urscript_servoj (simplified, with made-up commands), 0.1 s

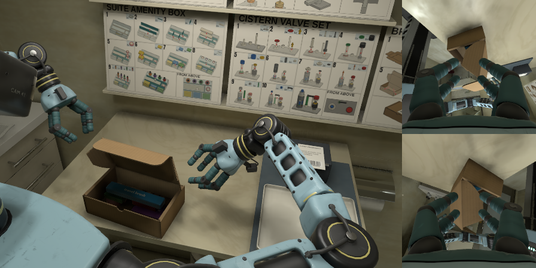R joints 79 53 -75 90 -53 75 1, 494 -124 140, -12 74 -66, -88 -39 -28, 36, tips 19 -26 131, 19 26 131, -19 27 131, -19 -26 131. L joints 113 60 -105 91 -45 83 8, 474 208 193, -11 -57 -82, 94 -33 10, 34, tips 19 25 131, 19 -25 131, -19 -26 131, -19 25 131. Torso joints 657. Base. Camera -126 -350 690, 79 28 -55, 35 -94 2
right: servoj([1.3808, 0.9282, -1.3066, 1.5650, -0.9191, 1.3097, 0.0190])
right: rq_move(172)
right: set_thumb([0.019, -0.026, 0.131])
right: set_index([0.019, 0.026, 0.131])
right: set_middle([-0.019, 0.027, 0.131])
right: set_ring([-0.019, -0.026, 0.131])
left: servoj([1.9803, 1.0462, -1.8400, 1.5875, -0.7866, 1.4543, 0.1377])
left: rq_move(177)
left: set_thumb([0.019, 0.025, 0.131])
left: set_index([0.019, -0.025, 0.131])
left: set_middle([-0.019, -0.026, 0.131])
left: set_ring([-0.019, 0.025, 0.131])
set_torso([0.657])
set_base([0.000, 0.000, 0.0000])

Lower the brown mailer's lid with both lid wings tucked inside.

right: servoj([1.3741, 0.9291, -1.3032, 1.5584, -0.9004, 1.3114, 0.0329])
right: rq_move(171)
right: set_middle([-0.019, 0.027, 0.132])
left: servoj([1.7669, 1.0378, -1.8033, 1.4245, -0.6459, 1.4194, -0.2344])
left: rq_move(171)
left: set_thumb([0.019, 0.026, 0.131])
left: set_index([0.019, -0.026, 0.131])
left: set_middle([-0.019, -0.027, 0.131])
left: set_ring([-0.019, 0.027, 0.131])
